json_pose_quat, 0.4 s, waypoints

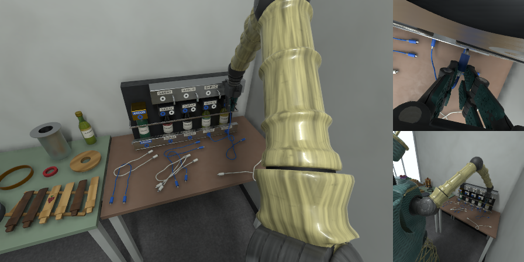R 661 -815 248, 9 -6 -99, -44 -90 1, 14. Base. Head -42 37. Camera 115 -59 761, 59 -53 -60, -67 -74 0
{"arm": {"position": [0.661, -0.815, 0.248], "rotation": [0.018, 0.973, -0.223, 0.051], "gripper": 0.014}, "base": [0.000, 0.000, 0.000], "head": [-0.734, 0.646]}

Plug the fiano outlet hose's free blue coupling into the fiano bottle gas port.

{"arm": {"position": [0.679, -0.824, 0.250], "rotation": [0.017, 0.973, -0.223, 0.058], "gripper": 0.000}, "head": [-0.732, 0.646]}
